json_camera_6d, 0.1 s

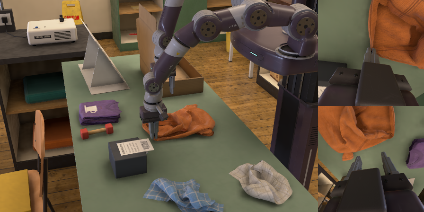R 18 -61 1588, 2 88 47, -97 13 -21, 60. L -21 110 1485, 1 86 51, 96 -15 23, 3. Base. Camera 815, -1 -89 -47
{"right": {"position": [0.018, -0.061, 1.588], "rotation": [0.243, 0.450, -0.860, -0.970, 0.131, -0.205], "gripper": 0.060}, "left": {"position": [-0.021, 0.110, 1.485], "rotation": [-0.275, -0.488, 0.828, 0.961, -0.147, 0.233], "gripper": 0.003}, "base": [0.000, 0.000, 0.000]}

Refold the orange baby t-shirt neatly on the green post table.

{"right": {"position": [0.018, -0.058, 1.587], "rotation": [0.174, 0.457, -0.872, -0.984, 0.100, -0.144], "gripper": 0.057}, "left": {"position": [-0.020, 0.110, 1.485], "rotation": [-0.275, -0.505, 0.818, 0.961, -0.148, 0.232], "gripper": 0.002}, "base": [0.000, 0.000, 0.000]}
